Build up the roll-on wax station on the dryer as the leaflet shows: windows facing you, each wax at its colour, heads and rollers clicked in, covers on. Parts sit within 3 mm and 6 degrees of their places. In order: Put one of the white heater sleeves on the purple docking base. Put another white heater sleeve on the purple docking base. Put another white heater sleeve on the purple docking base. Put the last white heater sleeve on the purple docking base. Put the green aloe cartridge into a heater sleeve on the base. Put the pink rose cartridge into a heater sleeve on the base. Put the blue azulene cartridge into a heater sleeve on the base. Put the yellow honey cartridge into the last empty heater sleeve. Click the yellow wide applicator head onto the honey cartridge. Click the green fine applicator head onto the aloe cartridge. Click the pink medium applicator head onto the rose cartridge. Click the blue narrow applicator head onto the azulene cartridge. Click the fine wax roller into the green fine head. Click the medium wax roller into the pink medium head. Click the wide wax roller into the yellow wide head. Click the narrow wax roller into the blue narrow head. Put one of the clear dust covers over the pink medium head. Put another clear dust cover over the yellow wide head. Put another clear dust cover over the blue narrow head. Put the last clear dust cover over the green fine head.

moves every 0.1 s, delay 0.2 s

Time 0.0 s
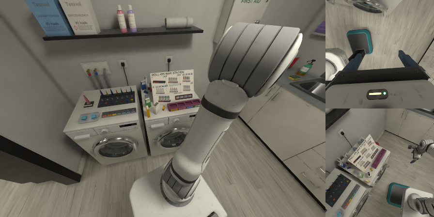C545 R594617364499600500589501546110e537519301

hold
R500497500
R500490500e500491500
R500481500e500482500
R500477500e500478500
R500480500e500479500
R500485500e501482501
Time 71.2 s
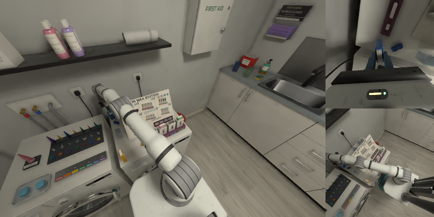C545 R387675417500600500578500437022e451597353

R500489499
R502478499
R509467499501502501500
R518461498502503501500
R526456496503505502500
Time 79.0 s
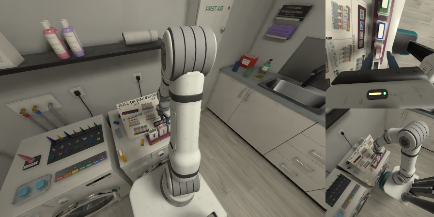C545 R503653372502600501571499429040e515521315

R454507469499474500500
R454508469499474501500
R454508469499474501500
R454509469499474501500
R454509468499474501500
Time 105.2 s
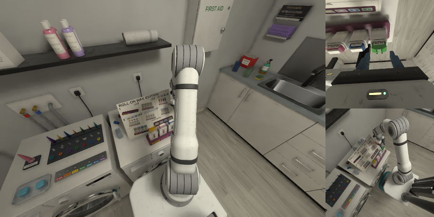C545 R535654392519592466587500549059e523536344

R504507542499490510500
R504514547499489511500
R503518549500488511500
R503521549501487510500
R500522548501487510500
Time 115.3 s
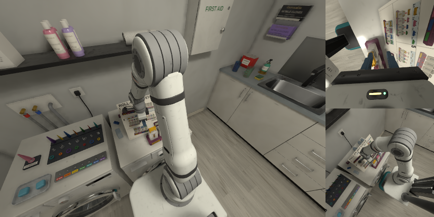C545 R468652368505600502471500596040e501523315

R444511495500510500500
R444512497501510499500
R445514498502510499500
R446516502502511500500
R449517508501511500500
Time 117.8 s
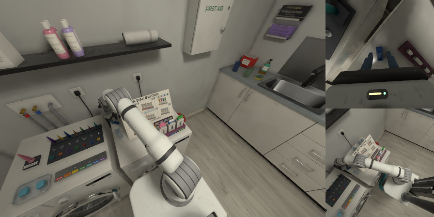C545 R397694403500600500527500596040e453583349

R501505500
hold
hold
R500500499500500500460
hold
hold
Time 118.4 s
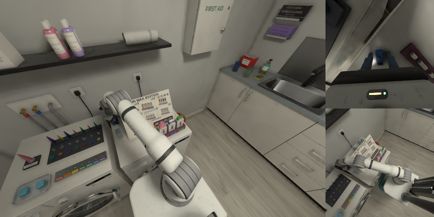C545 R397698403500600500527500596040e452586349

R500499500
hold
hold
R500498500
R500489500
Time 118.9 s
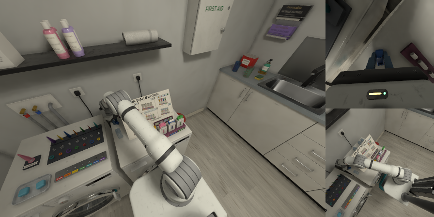C545 R397698402500600500527500596022e452585349

R500479498
R499472489501501497500
R498470479501502494500
R501469470502502493500
R508469465503501494500
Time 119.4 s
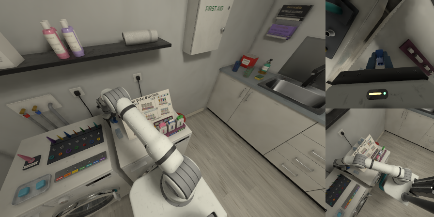C545 R397689399503600501528498596021e453580347

R517469462502499495500
R524470462501498496500
R530471464501496497500
R535472467500495498500
R539474471499493499500
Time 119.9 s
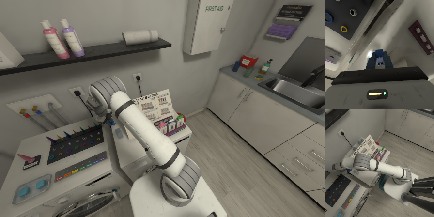C545 R407671379512599506525491596021e458554331

R543477477499492499500
R547480484499491500500
R550483491498491500500
R553486497497491500500
R554488502498490500500
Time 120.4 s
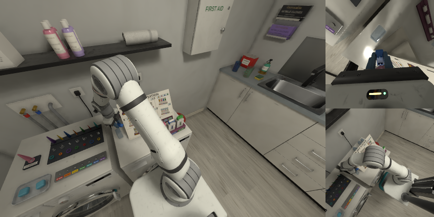C545 R427659368511599507512492599021e471538322

R554490505498490500500
R554491507498490500500
R553492509498490500500
R554492510498490500500
R554493511498489500500
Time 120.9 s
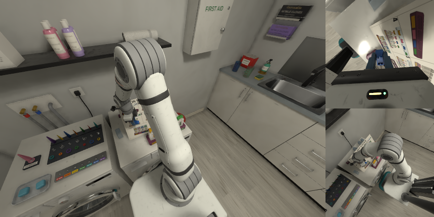C545 R456654370509600504494496600021e490528319

R554494511499489500500
R554495511499490501500
R554496511499490501500
R554499511498489501500
R553501510498489501500
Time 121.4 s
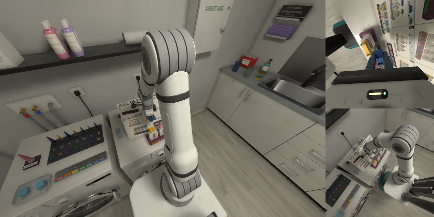C545 R488650376505600503472499596021e508522317

R551506508499489501500
R547511506499489501500
R536513504499491502500
R524512502499494502500
R512507500
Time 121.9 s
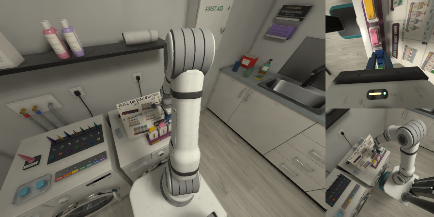C545 R512653380501600501455500589021e516523320

R503503500500499500500
hold
hold
hold
R500499500
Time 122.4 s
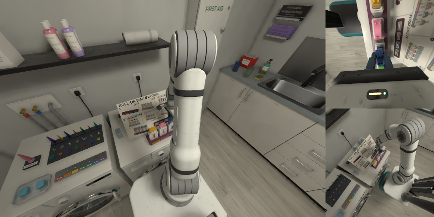C545 R516656380500600500451500587021e519524323

R501503501
R502509503
R502512503500501499500
R501510502
R500507500
R501507499
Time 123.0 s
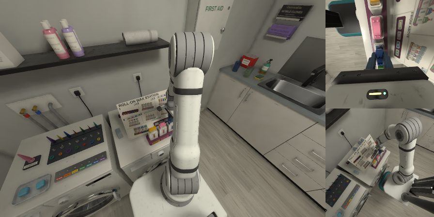C545 R517660381500600500452500588021e519525326

R501510500
R500514501
R500515500
R500512500
R501507500500500500500
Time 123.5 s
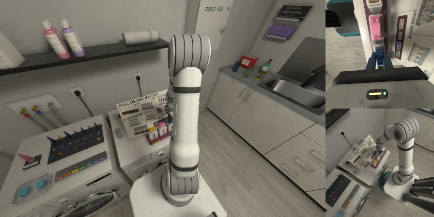C545 R517664382501600500452500588021e519527330

R500503500
R500500500
hold
hold
R501500500500500500513
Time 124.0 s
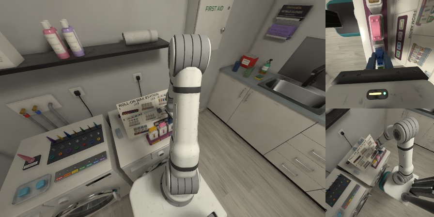C545 R517663381500600500452500588021e519527329

hold
R500500500
hold
R500498500
R500489500
R500478500
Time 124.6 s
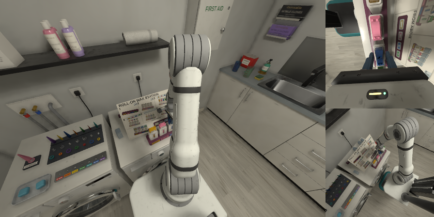C545 R517664381500600500452500588034e519527329

R497470503
R492468507500500500494
R484467516
R477466525500501500500
R471468530
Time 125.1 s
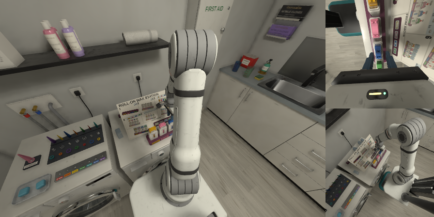C545 R515652383500600500452500588034e519523321

R469471532
R468474533500501500500
R468476534
R467478535500501501500
R466481536
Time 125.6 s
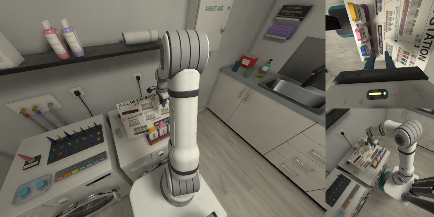C545 R500635399501600500453500589028e514524322

R465486537501501501500
R464491537
R464498536
R465506535
R467517531
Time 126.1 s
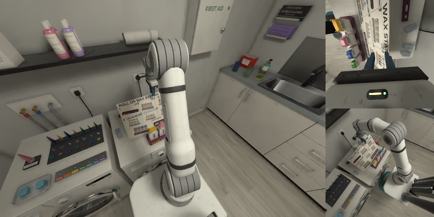C545 R481626418500600501455499589028e506532335

R470527526
R472535520
R474541516
R475545513
R477547511500499500500
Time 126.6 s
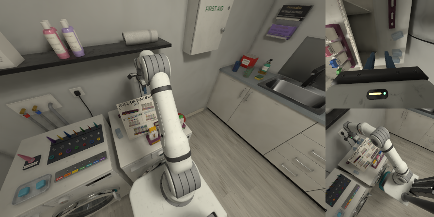C545 R462639434500600500455500589028e493550353

R478548510
R479548509501499501500
R480548508501499501500
R480547507500499500500
R480547507500499500500
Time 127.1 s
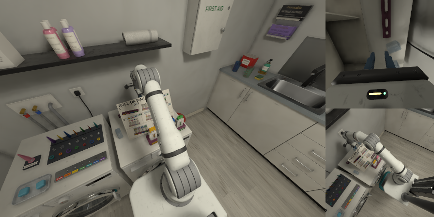C545 R450665440500600500453500589028e484569363

R481544507
R486534505
R490523503500499500500
R495512501
hold
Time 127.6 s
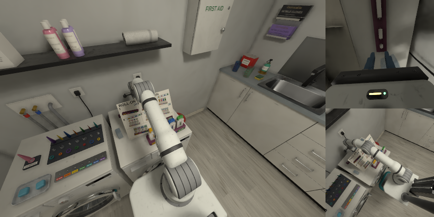C545 R442686443500600500452500588028e479585368

hold
hold
R500506501
R499512501
R499515501
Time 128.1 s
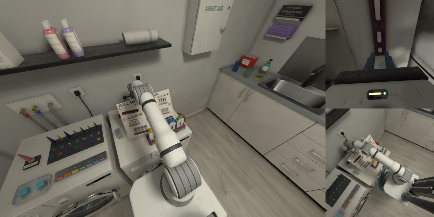C545 R440689444500600500452500588028e478589369

R500513500
R500507500
R500503500
R500500500
hold
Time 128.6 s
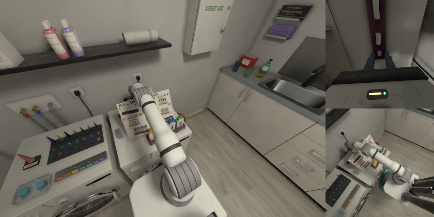C545 R440695444500600500452500588028e477593370

R500499500501500500472
hold
hold
hold
hold
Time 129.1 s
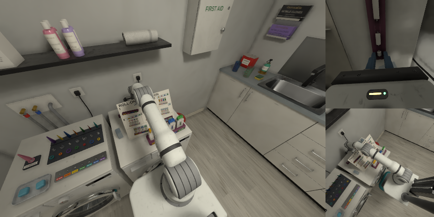C545 R440695444500600501452500588018e477593370

hold
R500498499
R501489499
R501479499
R506467498
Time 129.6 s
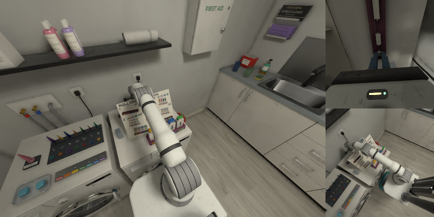C545 R440694444500600501452499588011e477591370

R512460496500500499500
R518454494500500498500
R522453492501501498500
R524452492501501498500
R526453491501500497500
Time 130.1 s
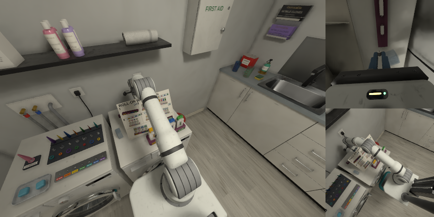C545 R447672442502600502452499588011e482573365

R527454491501500497500
R527455491501501497500
R528455490501501497500
R529456489501500497500
R530457488501500497500
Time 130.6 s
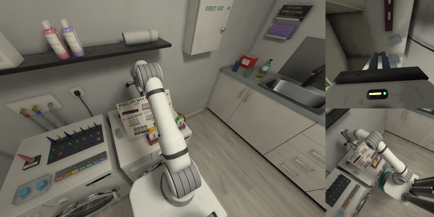C545 R460650437506600504453499588011e489556357

R532459487501500496500
R535463484501500496500
R538470480501500496500
R542481476502500496500
R544494473502500495500
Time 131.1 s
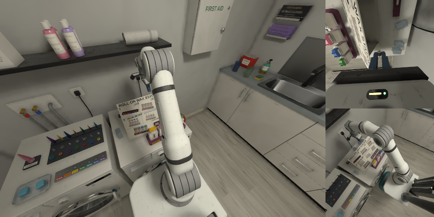C545 R477628430512599507453499588011e499540344

R544506472502500495500
R543514473502500495500
R542519474502500495500
R541522474502500495500
R540524474502500496500
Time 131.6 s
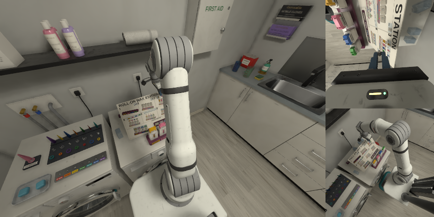C545 R501629416520597511452499588011e508529330

R539525474502500496500
R539526475502500495500
R539526476502500495500
R538525476502500496500
R535523477502500496500
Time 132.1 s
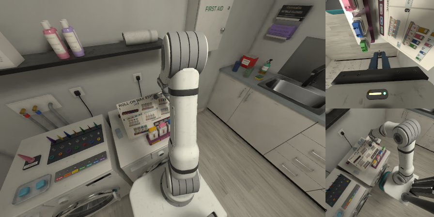C545 R523643402528595515452500588011e515525324

R528518482502501497500
R519513488501500498500
R510507494
R503502498500500499500
hold
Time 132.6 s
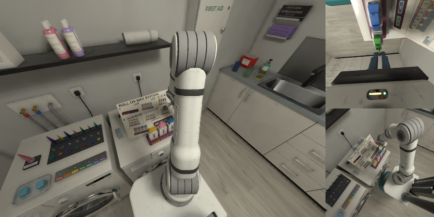C545 R538653392532593518452499588011e520525324

hold
R500503500
R500506500
R500507500
R500505500
